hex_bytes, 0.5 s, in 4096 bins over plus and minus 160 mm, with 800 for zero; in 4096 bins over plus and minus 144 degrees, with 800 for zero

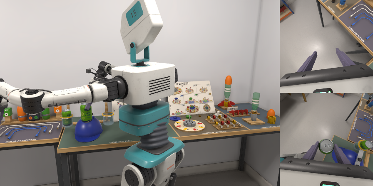R -329 411 1274, -45 86 -24, -47 0 88, 65. L -779 458 1067, -39 91 15, 34 0 94, 84. Base. Camera 693, 0 26 97, 100 1 0

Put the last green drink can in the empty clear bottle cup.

8008008008008008008E7800800800800800800589A6E7A3711
